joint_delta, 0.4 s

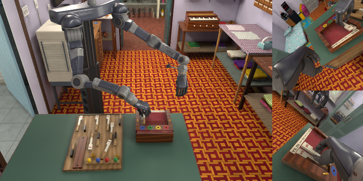R joints 28 32 -56 64 47 -45 -33, 571 -79 923, 7 6 -100, 72 69 9, 7, tips 15 37 124, 23 59 125, 6 59 125, -10 43 56, -22 42 51. L joints 23 63 -62 31 79 -62 -52, 647 198 990, -13 5 -99, -64 76 12, 20, tips 15 -29 124, 21 -64 125, 4 -64 126, -12 -65 122, -28 -67 109. Torso joints 777. Base. Camera 1282 -954 1890, -55 62 -56, 75 67 0

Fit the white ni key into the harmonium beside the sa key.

R498500500486512508482493t501512496i499494498m500494498r500499500l501500500 L499500500499500500500499t500499500i500500500m500499499r500500500l500500500 B500500500
